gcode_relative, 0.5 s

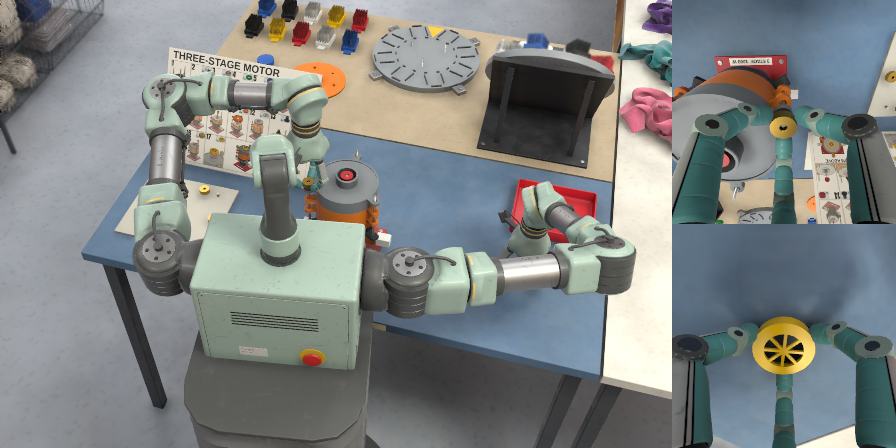R 382 -495 815, 0 0 -100, 18 -98 0, 52, tips 0 -34 145, 29 18 145, -29 17 145. L 402 8 1042, 0 0 -100, -32 95 0, 25, tips 0 20 146, 18 -10 145, -18 -10 145. Base. Camera -789 -188 2211, 67 8 -74, 11 -99 0

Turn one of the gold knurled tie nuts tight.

T1 G91 G1 X0.0 Y0.0 Z0.0 A0.0 B0.0 C0.0 S37.8
T2 G91 G1 X0.0 Y-0.3 Z-0.8 A0.0 B0.2 C-35.3 S4.5
T2 M100 (thumb) 0.0 -13.6 -7.2
T2 M100 (index) -16.6 9.4 -11.7
T2 M100 (middle) 16.3 9.8 -11.1
